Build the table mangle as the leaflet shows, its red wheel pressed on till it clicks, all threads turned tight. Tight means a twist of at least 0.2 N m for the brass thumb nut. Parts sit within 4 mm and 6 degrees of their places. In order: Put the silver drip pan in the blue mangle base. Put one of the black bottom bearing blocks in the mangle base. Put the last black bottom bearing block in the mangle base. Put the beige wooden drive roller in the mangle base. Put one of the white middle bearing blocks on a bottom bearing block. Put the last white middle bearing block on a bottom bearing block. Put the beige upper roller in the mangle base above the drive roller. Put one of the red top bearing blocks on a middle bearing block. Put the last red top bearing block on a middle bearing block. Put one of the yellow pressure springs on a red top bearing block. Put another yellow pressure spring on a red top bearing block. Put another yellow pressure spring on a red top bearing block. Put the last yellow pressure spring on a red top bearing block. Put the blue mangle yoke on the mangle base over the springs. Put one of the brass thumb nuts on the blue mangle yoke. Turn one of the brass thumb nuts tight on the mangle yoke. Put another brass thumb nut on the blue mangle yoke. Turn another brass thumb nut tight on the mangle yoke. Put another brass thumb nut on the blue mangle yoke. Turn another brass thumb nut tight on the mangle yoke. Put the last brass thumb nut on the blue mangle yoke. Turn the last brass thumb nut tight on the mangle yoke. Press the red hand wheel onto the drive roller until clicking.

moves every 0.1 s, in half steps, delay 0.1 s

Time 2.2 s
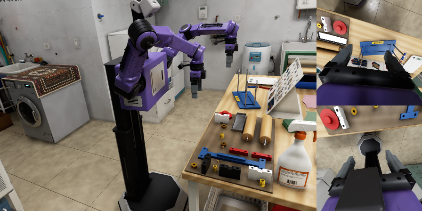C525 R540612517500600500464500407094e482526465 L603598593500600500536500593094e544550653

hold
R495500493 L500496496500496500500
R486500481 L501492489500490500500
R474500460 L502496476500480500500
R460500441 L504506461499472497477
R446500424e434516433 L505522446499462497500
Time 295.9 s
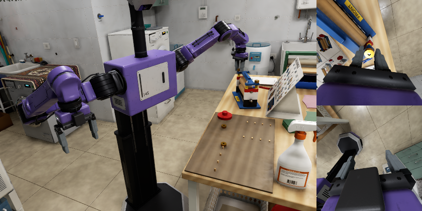C525 R427602404500600500428500431094e366588446 L634622637500600500441500581033e584543573

L500500500500348500500
L500500500500348500500
L500500500500348500500
L500500500500348500500e507512492
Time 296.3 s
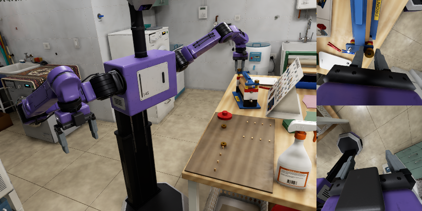C525 R427602404500600500428500431094e366588446 L634622637500600500401500511033e585545572

L500500500500350500500
L500500500500350500500
L500498500500348500500e507510492
L500500500500348500500
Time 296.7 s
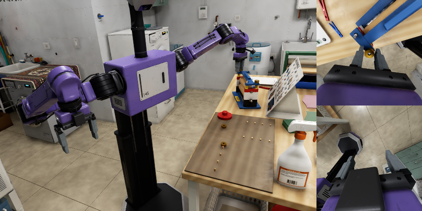C525 R427602404500600500428500431094e366588446 L634622637500600500424500435033e586547571

L500500500500348500500
L500500500500366500500e505508496
L500500500500408500500
hold
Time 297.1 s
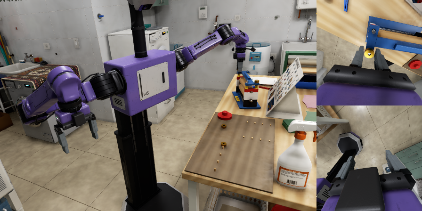C525 R427602404500600500428500431094e366588446 L634622637500600500496500400033e587548570

L500500500500482500500
hold
hold
hold
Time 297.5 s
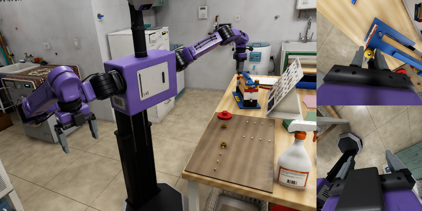C525 R427602404500600500428500431094e366588446 L634622637500600500517500402033e587549569

L500500500500500500483
hold
hold
hold
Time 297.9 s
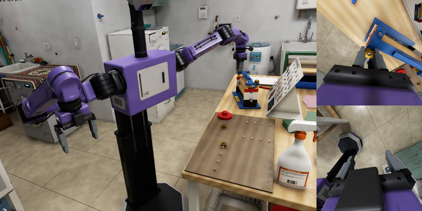C525 R427602404500600500428500431094e366588446 L634622637500600500517500402026e587549569

L500500500500504500500
L500500500500538500500
L500500500500584500500e497496501
L500500500500622500500
L499500502500642500500e496494503
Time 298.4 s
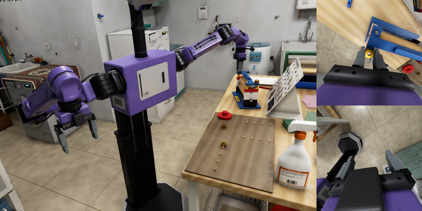C525 R427602404500600500428500431094e366588446 L634622637500600500493500400026e587548570

L499500502498650499500
L499500502500652500500
L499500502500654500500e494492506
L499500502500652500500
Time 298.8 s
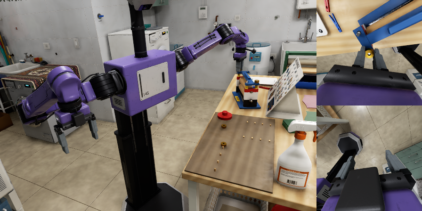C525 R427602403500600500428500431094e366588446 L634622637500600500423500437026e586547570

L499500502500654500500
L499500502500652500500e496492507
L499500502500654500500
L501500503500654500500
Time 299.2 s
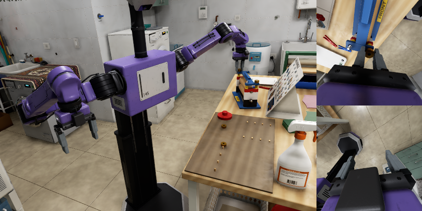C525 R427602403500600500428500431094e366588446 L634622637500600500401500515026e585545572

L501500503500654500500e491490511
L502500501500652500500
L502500501500652500500
L502500501500652500500e490488513
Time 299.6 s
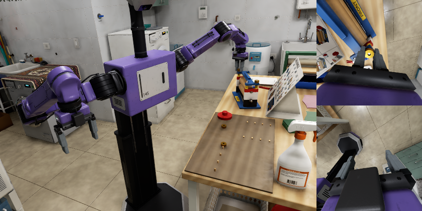C525 R427602403500600500428500431094e366588446 L634622637500600500445500583026e584544573

L502500501500654500500
L502500501500654500500
L502500501500654500500e489486515
L502500501500654500500
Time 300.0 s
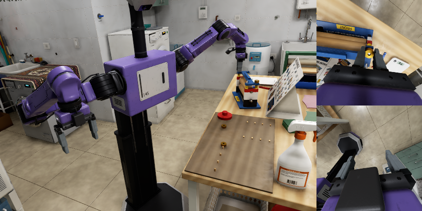C525 R427602403500600500428500431094e366588446 L634622637500600500525500597026e582542576

L502500501500654500500
L500500500500652500500
L500500500500652500500e484486521
L500500500500652500500
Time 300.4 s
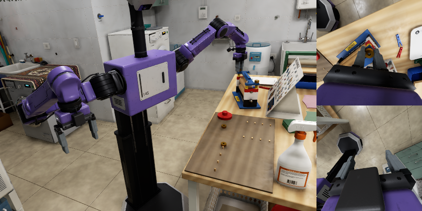C525 R427602404500600500428500431094e366588446 L634622637500600500589500546026e580539579

L500500500500654500500
L500500500500654500500e481488526
L500500500500654500500
L500500500500650500500
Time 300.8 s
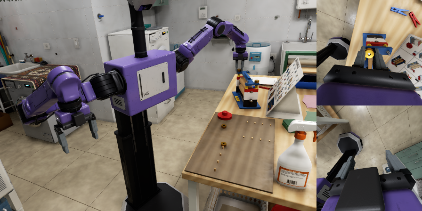C525 R427602404500600500428500431094e366588446 L634622637500600500594500465026e577537583

L500500500500616500500
L500498500500570500500
hold
hold
